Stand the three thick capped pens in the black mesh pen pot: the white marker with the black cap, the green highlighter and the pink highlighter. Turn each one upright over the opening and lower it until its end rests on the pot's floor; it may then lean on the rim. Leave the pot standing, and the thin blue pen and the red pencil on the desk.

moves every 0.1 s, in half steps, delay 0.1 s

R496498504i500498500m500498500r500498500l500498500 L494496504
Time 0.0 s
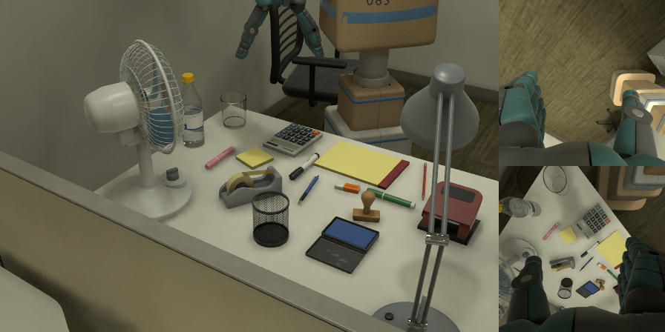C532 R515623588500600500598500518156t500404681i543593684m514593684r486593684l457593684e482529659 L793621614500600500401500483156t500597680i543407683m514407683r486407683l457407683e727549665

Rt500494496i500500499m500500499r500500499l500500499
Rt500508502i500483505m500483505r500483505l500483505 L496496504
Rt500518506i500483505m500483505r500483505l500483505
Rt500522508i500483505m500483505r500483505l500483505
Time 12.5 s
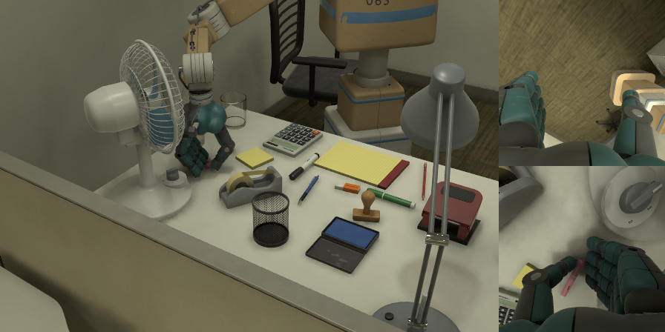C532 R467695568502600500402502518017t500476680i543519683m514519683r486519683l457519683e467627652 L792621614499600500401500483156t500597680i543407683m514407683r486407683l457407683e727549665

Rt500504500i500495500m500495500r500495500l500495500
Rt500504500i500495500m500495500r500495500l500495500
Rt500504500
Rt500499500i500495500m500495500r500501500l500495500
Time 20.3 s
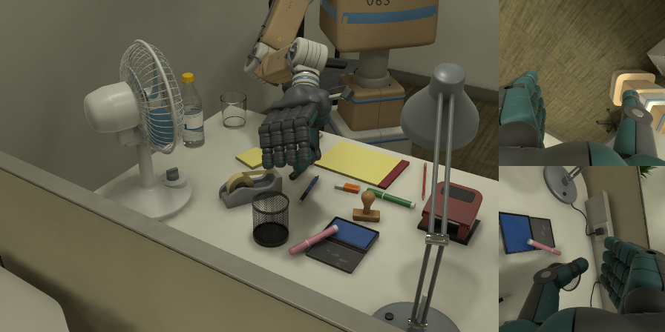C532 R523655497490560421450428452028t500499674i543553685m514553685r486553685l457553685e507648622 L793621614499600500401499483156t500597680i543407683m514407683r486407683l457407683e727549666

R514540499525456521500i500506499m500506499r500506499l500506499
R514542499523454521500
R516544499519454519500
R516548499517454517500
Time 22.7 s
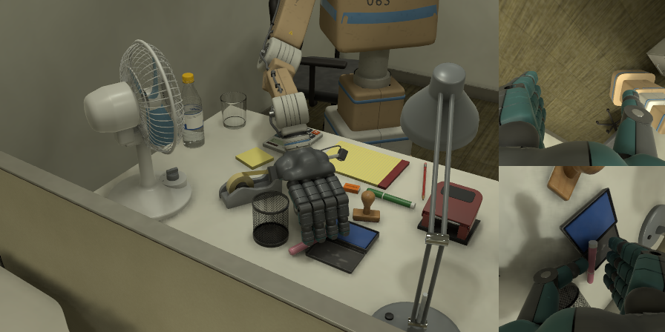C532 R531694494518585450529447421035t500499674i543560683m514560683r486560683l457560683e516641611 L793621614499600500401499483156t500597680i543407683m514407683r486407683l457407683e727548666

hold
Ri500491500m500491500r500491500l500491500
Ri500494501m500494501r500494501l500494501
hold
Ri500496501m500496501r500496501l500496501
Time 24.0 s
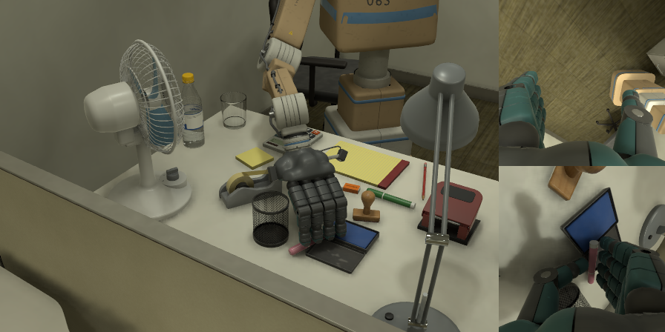C532 R531694494518585450529447421019t500499674i543543685m514543685r486543685l457543685e516641611 L793621614499600500401499483156t500597680i543407683m514407683r486407683l457407683e727548666

Ri500494500m500494500r500494500l500494500
R498498502i500494500m500494500r500494500l500494500
R498500502i500494500m500494500r500494500l500494500
Ri500495500m500495500r500495500l500495500
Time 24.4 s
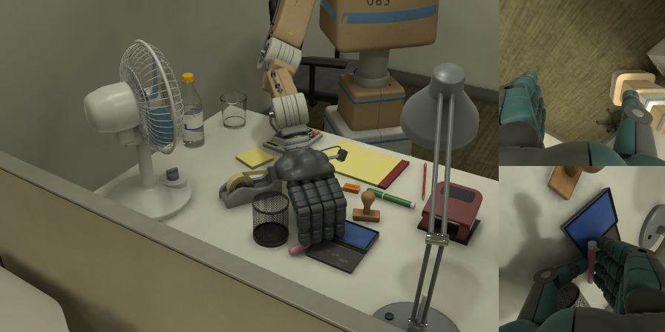C532 R531694494518584450529446421012t500499674i543537686m514537686r486537686l457537686e516641611 L793621614499600500401499483156t500597680i543407683m514407683r486407683l457407683e727548666

Ri500495500m500495500r500495500l500495500
Ri500495500m500495500r500495500l500495500
Ri500495500m500495500r500495500l500495500
Ri500494500m500494500r500494500l500494500
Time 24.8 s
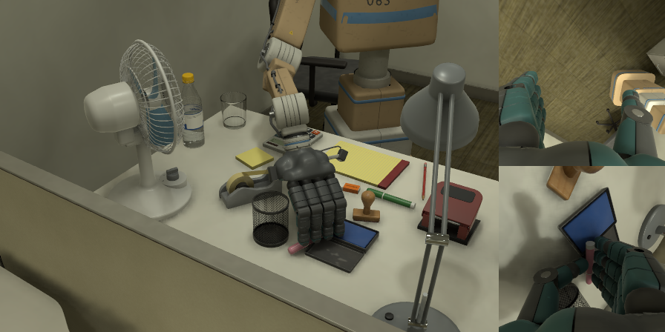C532 R531694494518584449529446421008t500499674i543533686m514533686r486533686l457533686e516641611 L793621614499600500401499483156t500597680i543407683m514407683r486407683l457407683e727548666

Rt500502499i500493499m500493499r500493499l500493499
R498502506t500503498
R498498506t500504498
R498494506t500505497
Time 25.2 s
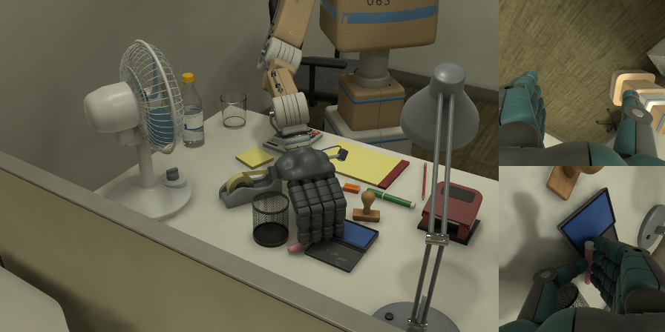C532 R531694494518584449529446421006t500498674i543530686m514530686r486530686l457530686e516641611 L793621614499600500401499483156t500597680i543407683m514407683r486407683l457407683e727548666

R498486506t500507496
R500478506
R502470506
R506468508
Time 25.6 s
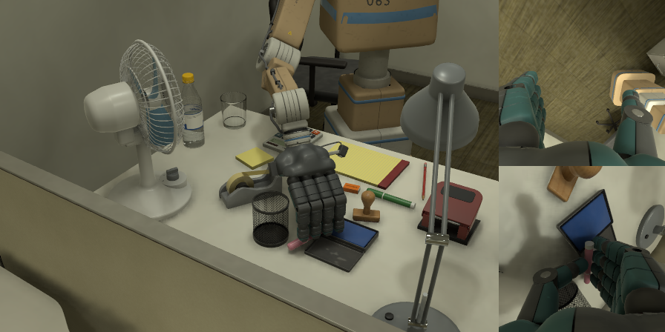C532 R531691495518585450529447421006t500499674i543530686m514530686r486530686l457530686e515641611 L793621614499600500401499483156t500597680i543407683m514407683r486407683l457407683e727548666

R504478508
hold
hold
Rt500502500
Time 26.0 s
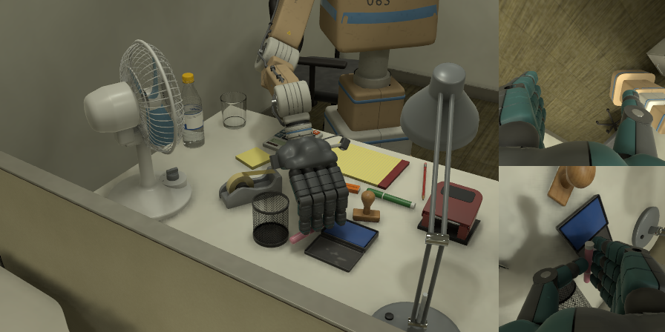C532 R532688496518585450529447420005t500499673i543530686m514530686r486530686l457530686e514641612 L793621614499600500401499483156t500597680i543407683m514407683r486407683l457407683e727548666

hold
R498496502t500503500
R500492508502498500500t500505498i500496499m500496499l500496499
R505488518504494500500t500507496i500496499m500496499r500496499l500496499
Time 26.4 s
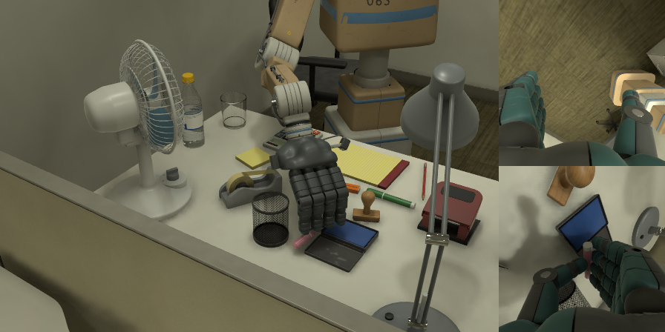C532 R532688496518585450529447420005t500498675i543529686m514529686r486529686l457529686e514641612 L793621614499600500401499483156t500597680i543407683m514407683r486407683l457407683e727548666

R511484534504488502500t500509495i500495499m500495499l500495499
R514486549506484502500
R516488559508480502500
R514492561510480504500t500501499
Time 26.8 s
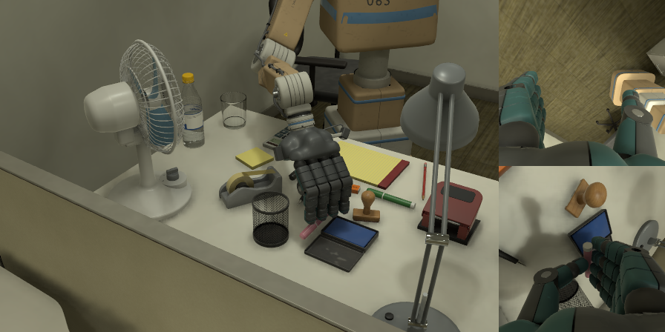C532 R535685504521587455538450422003t500499674i543528685m514528685r486528685l457528685e512643615 L793621614499600500401499483156t500597680i543407683m514407683r486407683l457407683e727548666

R512494562512482506500t500501498
R510496564514484507500t500502498
R512500564516490509500t500504496
R522502559518498509500t500507495
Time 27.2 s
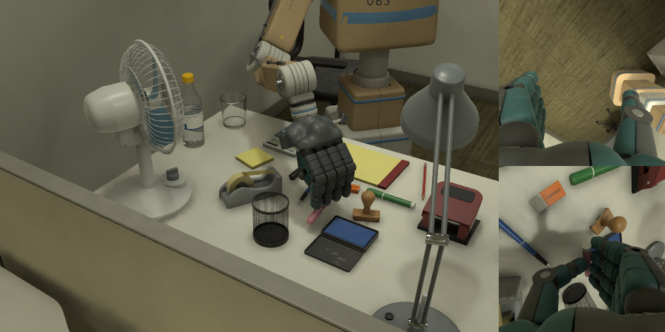C532 R538685518521591465550459424004t500497674i543527685m514527685r486527685l457527685e508646619 L793621614499600500401499483156t500597680i543407683m514407683r486407683l457407683e727548666

R532510551518506509500t500509495
R539516540516510507500
R535518527512510504500
R525516517508506502500
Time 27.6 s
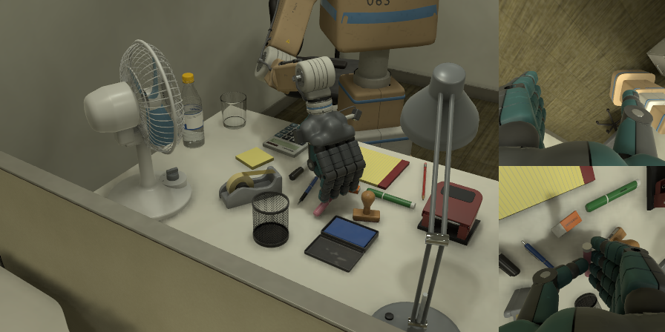C532 R545688527515596475548471418002t500499672i543527685m514527685r486527685l457527685e514650621 L793621614499600500401499483156t500597680i543407683m514407683r486407683l457407683e727548666

R512516510504504500500
R502520506t500499502
R498522504t500499502
R498518502
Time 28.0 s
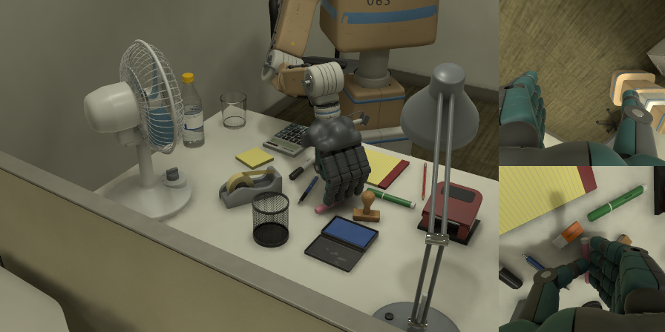C532 R548692529513596477546473416000t500501672i543525685m514525685r486525685l457525685e518653621 L793621614499600500401499483156t500597680i543407683m514407683r486407683l457407683e727548666

R498514500t500499501i500498500m500498500r500498500l500498500
R498518504i500497500m500497500r500497500l500497500
R496516504t500501499i500496499m500496499r500497499l500496499
Rt500502498
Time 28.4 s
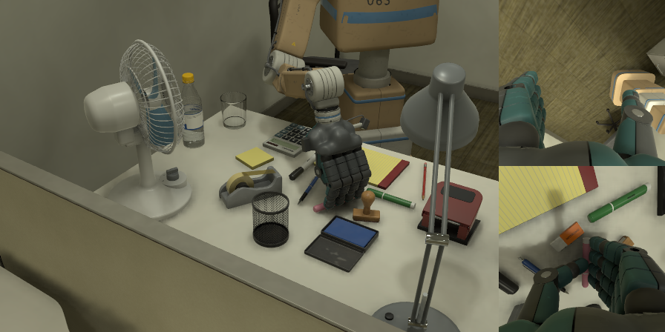C532 R548694528513596475547472416000t500499674i543525685m514525685r486525685l457525685e519654622 L793621614499600500401499483156t500597680i543407683m514407683r486407683l457407683e727548666

Rt500503498
Rt500504497
Rt500505497
R494510506t500503499i500498500m500498500r500499500l500498500
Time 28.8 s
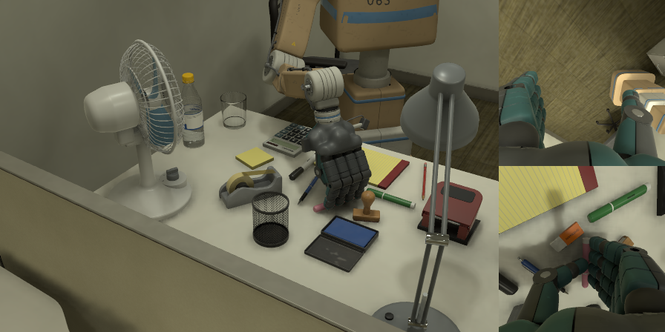C532 R548694528513596475547472416000t500499673i543524685m514524685r486524685l457524685e519654622 L793621614499600500401499483156t500597680i543407683m514407683r486407683l457407683e727548665

R494502506t500500501i500499500m500499500r500499500l500499500
R496496506t500499501i500501500m500501500r500501500l500501500
R496494506t500498501i500502500m500502500r500502500l500502500
R496488504t500497500i500503500m500503500r500503500l500503500
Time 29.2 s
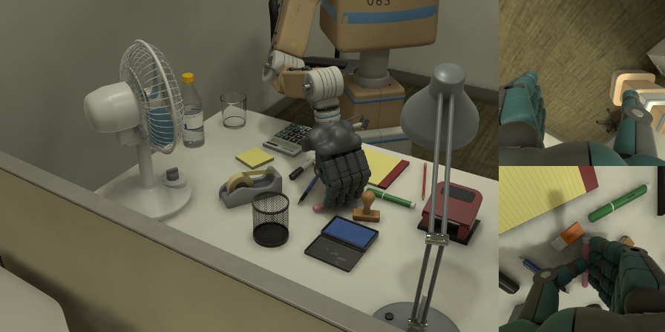C532 R548694529513596476547473416001t500498674i543525685m514525685r486525685l457525685e519654622 L793621614499600500401500483156t500597680i543407683m514407683r486407683l457407683e727548665

R498478502t500496500i500503500m500503500r500503500l500503500
R498466500t500485503i500503499m500503499r500503499l500503499
R496458500t500481505i500500499m500500499r500500499l500500499
R492442496500502500500t500481505i500497499m500497499r500497499l500498499
